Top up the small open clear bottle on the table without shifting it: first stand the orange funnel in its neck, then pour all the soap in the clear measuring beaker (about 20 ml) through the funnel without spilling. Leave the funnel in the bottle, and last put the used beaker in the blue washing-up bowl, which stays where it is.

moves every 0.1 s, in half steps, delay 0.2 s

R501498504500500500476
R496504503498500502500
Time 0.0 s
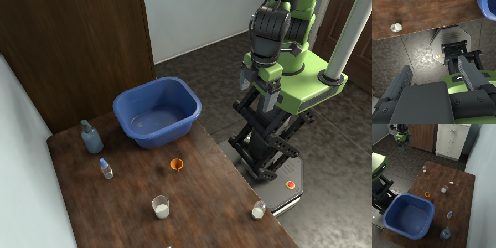C549 R549643397500600500451500587094e578556448

R488514502499502504500
R474532501496504509500
R455552501495504513500
R441568500491506518500
R433580500490506520500
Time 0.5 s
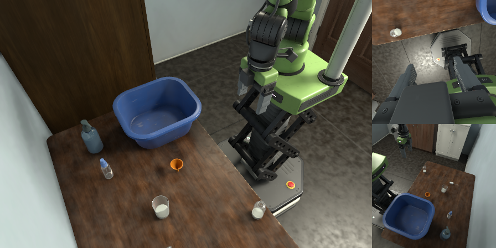C549 R544650396494600498452499588070e576557445

R429584500490508522500
R427584501490508522500
R425584501488508523500
R427584501488508523500
R427584501488508523500
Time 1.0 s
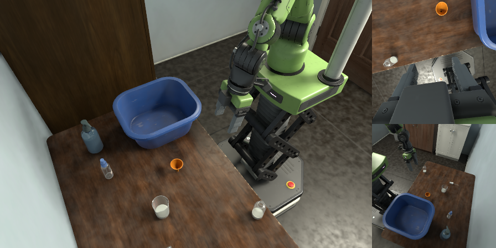C549 R526672396476597491458498591070e567566433

R427584501490508522500
R427584501490508522500
R428582499488508523500
R433578500488506523500
R438572498490506520500
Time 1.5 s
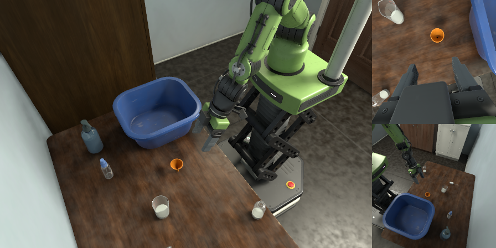C549 R507695395457589485465499594070e555584420

R451556498493506516500
R467538499494504511500
R484518499
R494506501
hold
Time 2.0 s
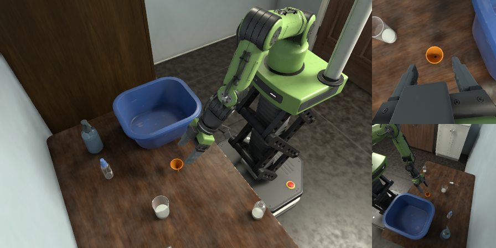C549 R496708394446582482469500595070e548599413

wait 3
R501496504
R501494504
hold
hold
R500500502500500502497
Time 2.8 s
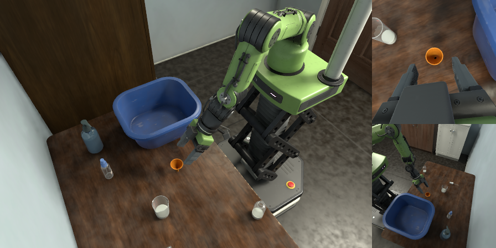C549 R495708394446582482469500595070e548599414

R496508501
R492518500
R481534498
R474548495498500498497
R472548494
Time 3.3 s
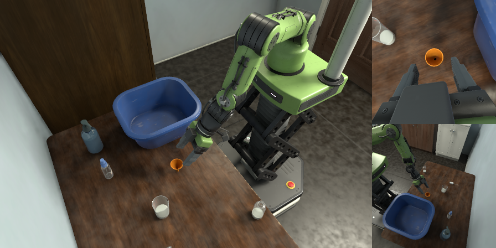C549 R493712394445582483469499595067e547603412

R476540495500500500497
R483530495
R487520499500500500497
R492510500
R496502501498500500497
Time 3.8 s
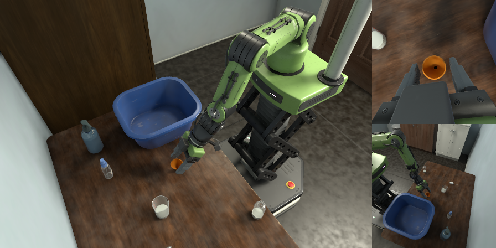C549 R488723392446582483469500595058e542614412

hold
R500498502500500500497
hold
R500498502500500500497
R500496502
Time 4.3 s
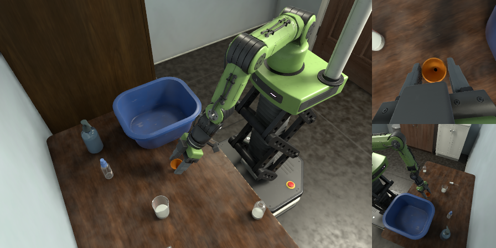C549 R487723392446582482469500595052e542615412

R500496502500500500497
hold
R500498502500500500497
hold
R500498502500500500497
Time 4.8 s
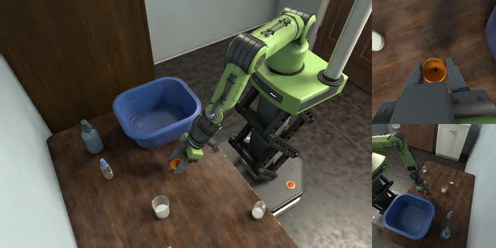C549 R487723392446582483469500595044e542615412

hold
R502488502
R504476501498498500500
R515458493498490500500
R527444484500482500500
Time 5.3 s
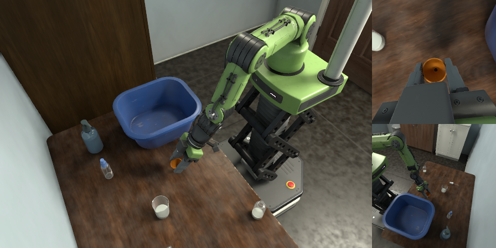C549 R487721391446582482469500595044e542613412

R545436470500474500500
R563436458500468500500
R576444452500466500500
R583450446500464500500
R586458443500464500500
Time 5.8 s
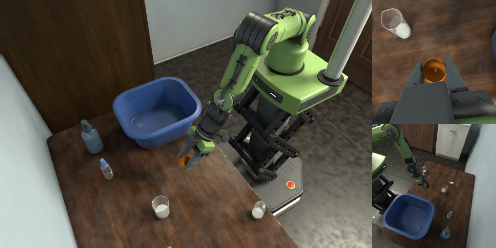C549 R500707383451582470448500585044e549598413

R588464443500464500500
R590470443500464500500e545474489
R592474442500464500500
R592478442500464500500
R595482444500464498500
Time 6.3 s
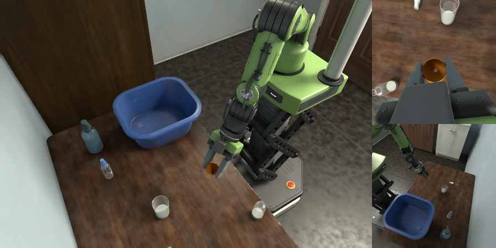C549 R523698367463582456423499564044e561589411

R595486444498464498500
R595488444498464500500
R588494449500468500500
R577500456500472500500
R556504466500482500500
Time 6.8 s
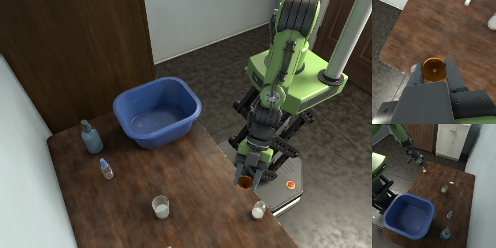C549 R547695352479582447407500536044e569588409

R538504478500490500500
R520502490
hold
hold
hold
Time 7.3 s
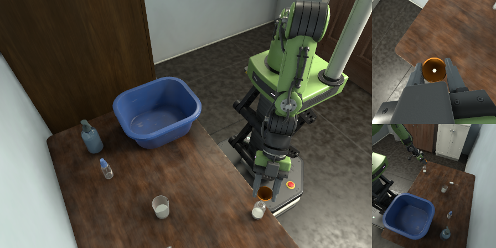C549 R556697347484582445404500528044e573590406

hold
R500500502498500502500
R500502502499500506500
R500508502498500511500
R500512500499500515500
R500516502499500513500
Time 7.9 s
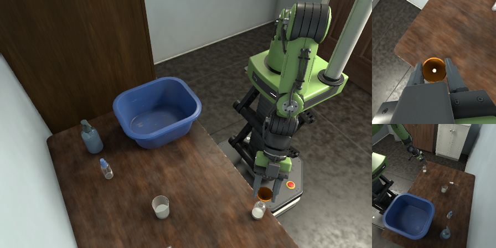C549 R556698347481581445404496528044e574591405

R500520502
R499520504
R498520502
R498514502
R500508502500500500536
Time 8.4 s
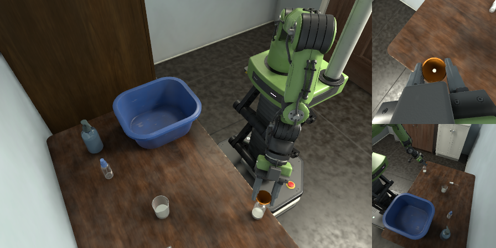C549 R556704347476579444404491528044e576596402

hold
hold
hold
hold
hold
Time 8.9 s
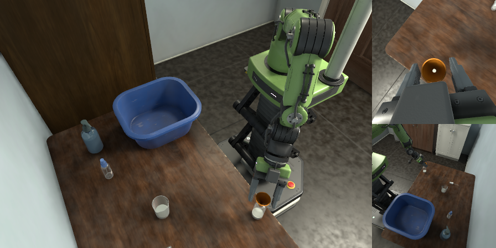C549 R556705347476580444404491528075e576597401

hold
R501498504
hold
hold
hold
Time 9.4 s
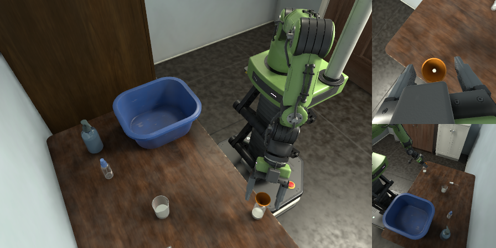C549 R556705347476580444404491528080e576597401

R504486507
R505470515
R505448524
R496436529500502500500
R465438530500504498500
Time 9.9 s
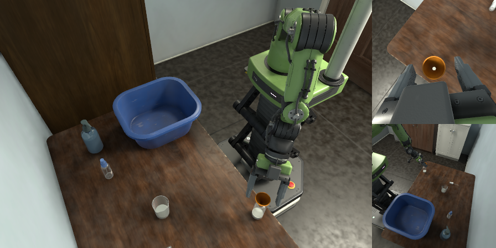C549 R556700349476579444404491528080e577592404

R430450527500508498500
R403466524499510496500
R392480520497512496500
R390494519497512496500
R389504517497512496500
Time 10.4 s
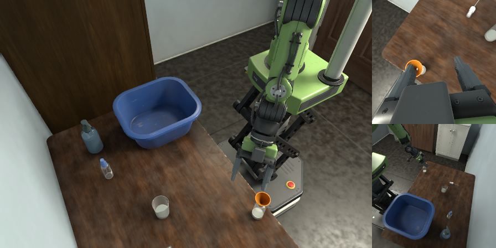C549 R538689355474580445406493535080e566584413

R389510515499512496500
R391514514499512496500
R392518512498512498500
R392526512498512498500
R396534509497512496500
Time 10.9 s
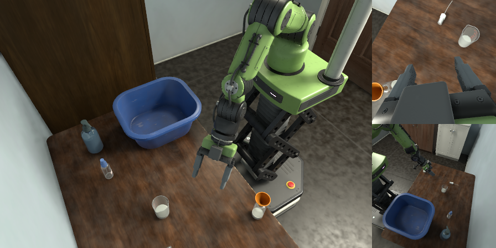C549 R509693358471580447411496545080e550591417

R399540507497512496500
R411548502497512496500
R428552499498510498500
R454546497498508500500
R479532498
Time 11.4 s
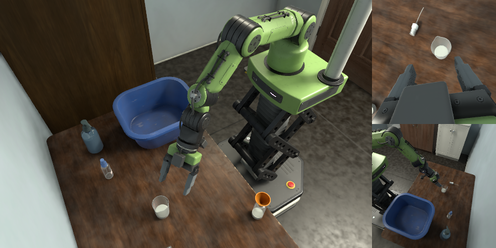C549 R485705359468580449415500553080e536610419

R496516499
R500504500500500500500
hold
hold
R500506498500500500496
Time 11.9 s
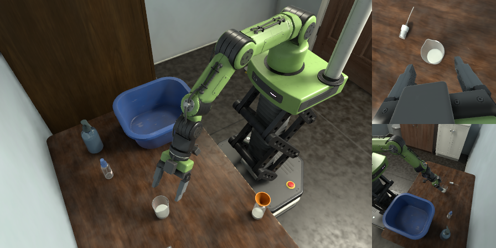C549 R482710358467580450416500555080e535616418

R494520493
R488540482
R483554475
R483554475498500500496
R485544477
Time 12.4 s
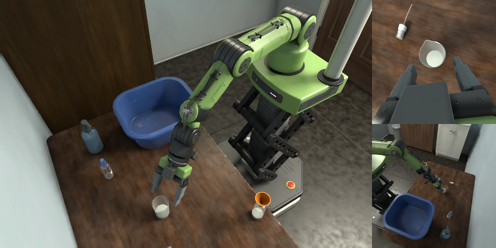C549 R479717354467580450416500555076e534627417

R486530482
R491520488498500502496
R495510495
R500502498500500500496
R500498502
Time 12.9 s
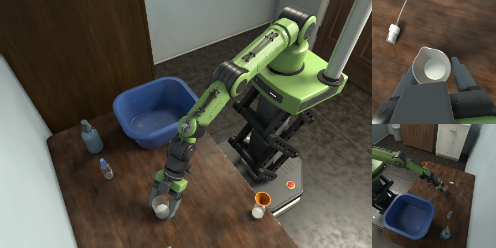C549 R476726350467580450416500555067e534643418

R501496504500500500496
R501496504
R500496502498500500496
hold
R503498504500500500496
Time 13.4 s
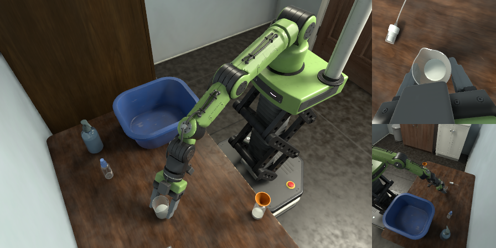C549 R476726349467580450416500555056e534644418

R503496504
R503490504
R503480504500498500500
R507468503502494502500
R513460503507488503500
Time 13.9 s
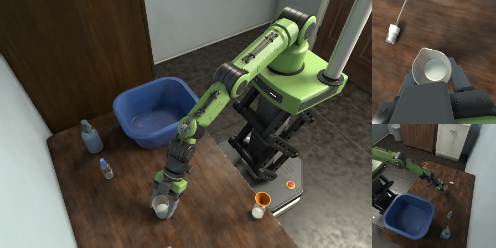C549 R476725349467580450416500554056e534642418

R523456503511480506500
R531454504514474507500
R540456504516470509500
R544460505518468509500
R548464504518468509500
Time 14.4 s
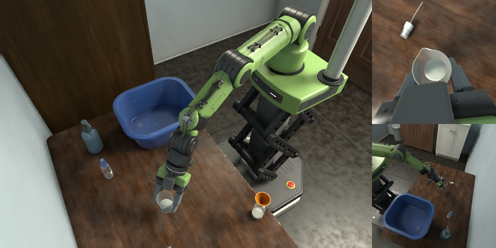C549 R482715350472583452408490538056e536627415

R550466504518468509500
R552470506518468509500
R552472506518468509500
R554476505518468509500
R556478505518468509500
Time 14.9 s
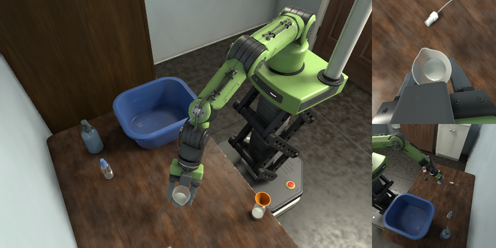C549 R495707351478588459403479507056e544614410

R557480507518468509500
R557480507518468509500
R556482505518468509500e547480480
R556484505518468509500e549484480
R556484505516468509500
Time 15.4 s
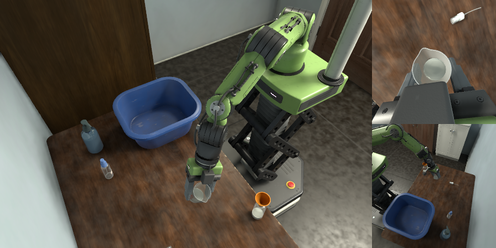C549 R509702351481593467407472475056e555606406

R557486507516468509500
R557488509518468509500
R557490507518468509500
R556490505518470509500
R556492505518468509500
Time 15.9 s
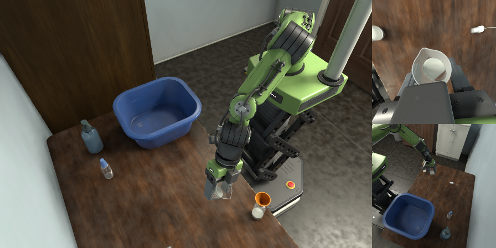C549 R524700352482596477421472445056e568601402

R555496507518470509500
R553498508516472509500
R544498505514476507500
R533500503509480504500
R521502504507486503500
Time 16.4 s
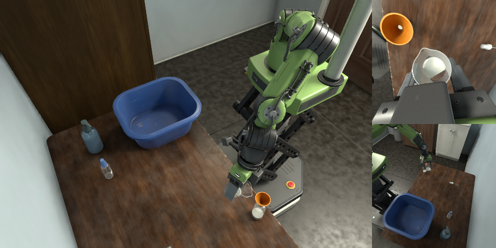C549 R538699353479597486440476423056e580600399

R513502505505492503500
R509498502502496502500
hold
R500496502
hold
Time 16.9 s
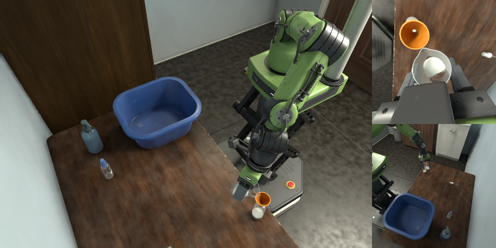C549 R541700353479597488447478418056e583600399

hold
hold
hold
hold
hold
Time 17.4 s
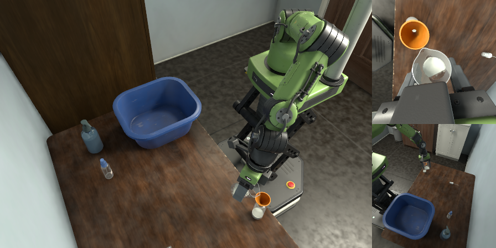C549 R541700353479597488446478418056e583600399

hold
hold
hold
hold
hold
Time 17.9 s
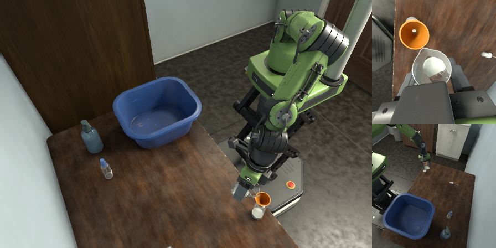C549 R541700353479597488446478418056e583600399

hold
hold
hold
hold
hold
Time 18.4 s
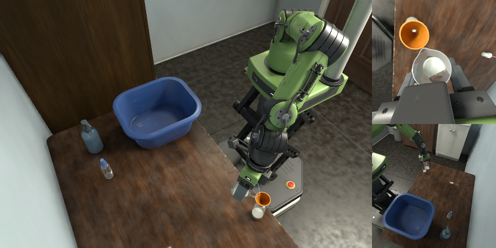C549 R541700353479597488446478418056e583600399

R501498504500500502500
R501498504501500504500
R501496504504500507500
R502496502504500511500
R502498500506500517500
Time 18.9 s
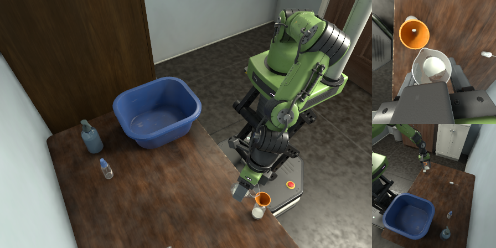C549 R541700354476597489447478418056e585600398

R500498502506500519500
R500498502506500519500
R501498504506500519500
R502496502506500517500
R502494502505500515500
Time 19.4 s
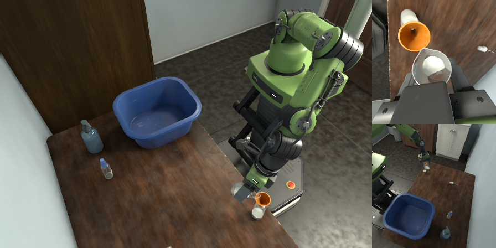C549 R541700353461592494451474417056e594604397

R503494504505500513500
R502494502504500511500
R502494502504500509500
R500496502504500509500
R500496502502500510500
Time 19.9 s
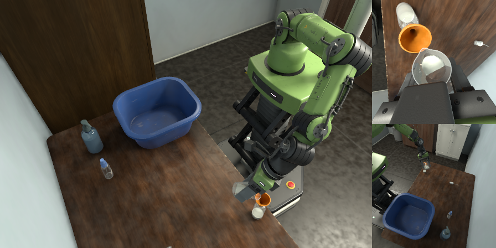C549 R541699353451587499454473416056e600608396

R502496502502500510500
R503496504502500508500
R501496504504500507500
R500494502504500507500
R500494502502500508500
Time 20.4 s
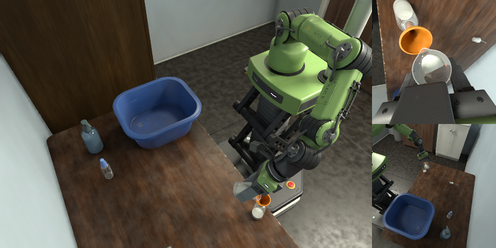C549 R541699353445583501456471415056e604610395

R501496504501500506500
R501496504503500505500
R502494502504500507500
R502494502502500508500
R502494502502500508500
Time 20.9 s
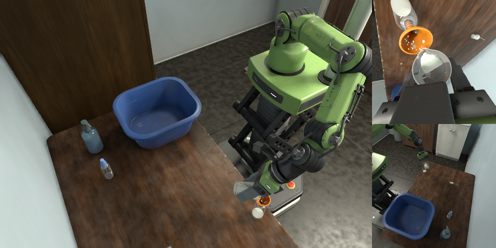C549 R542699353440580503458471414056e606613395

R501494504502500508500
R500494502504500507500
R502494502504500507500
R502494502502500508500
R503494504502500508500
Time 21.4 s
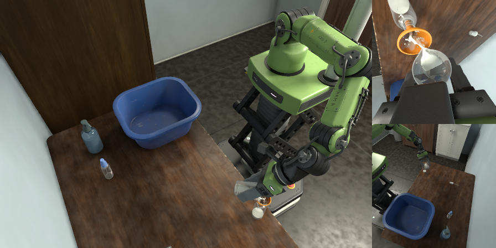C549 R542698353435575505460471413056e609616395

R501496504502500508500
R500496502504500507500
R500494502504500507500
R502494502502500508500
R503494504502500508500
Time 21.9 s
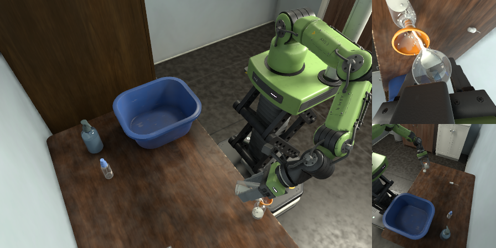C549 R542697353430571507462470413056e612619395

R503494504502500508500
R502494502503500505500
R500494502503500505500
R500494502502500508500
R502494502502500508500
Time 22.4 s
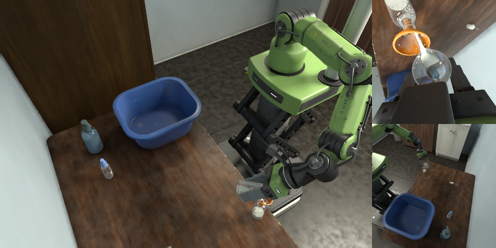C549 R542697353426566508463470412056e614622395

R502494502504500507500
R503494504504500507500
R502492502502500510500
R502492502502500510500
R503494504504500509500
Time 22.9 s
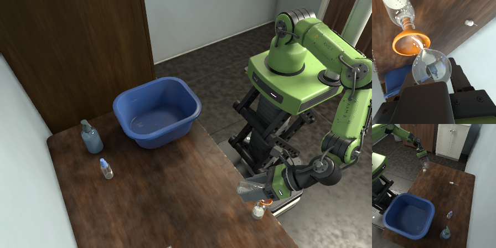C549 R543696352421560509466469411056e617626396

R504492501504500511500
R504492501505500513500
R504492501505500513500
R505492503505500513500
R504490501505500515500
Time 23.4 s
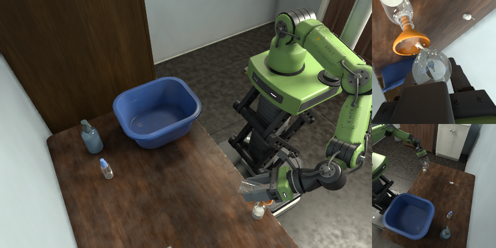C549 R544695352415552512469470410056e619632396

R506490501506500517500
R506490501506500519500
R506492501506500517500
R504492501505500513500
R502492502504500509500
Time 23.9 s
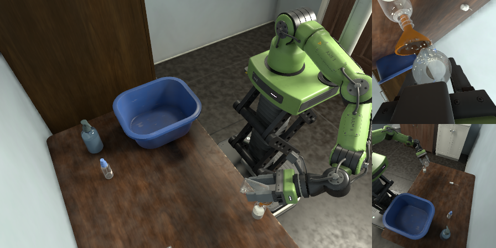C549 R545693352409538514473470408056e621642398

R502496502501500506500
hold
hold
hold
hold
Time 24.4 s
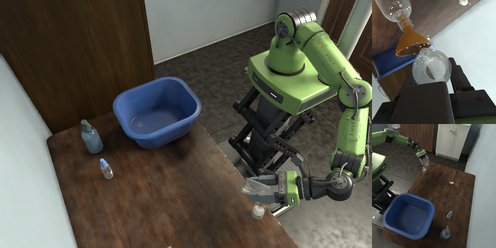C549 R546692351407533515475470408055e621645398

R497496505499500494500
R495496505495500487500
R491492506491500477500
R489486508488500470500
R488480509485502466500
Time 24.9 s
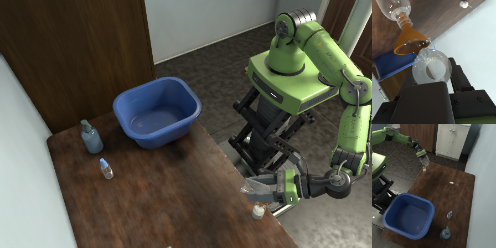C549 R545692352410541514472470409055e621638397

R486474511483504467500
R477462525480510471500
R461454541475516479500
R450458553472520483500
R441466561472522485500
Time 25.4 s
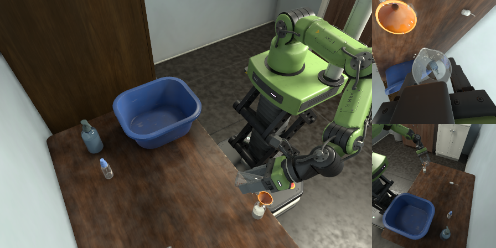C549 R539685356425565509458464417055e615613397

R440474566472522485500
R438480568470524484500
R438484568470524484500
R438488568472522483500e437448519
R440490567472522483500e435456522
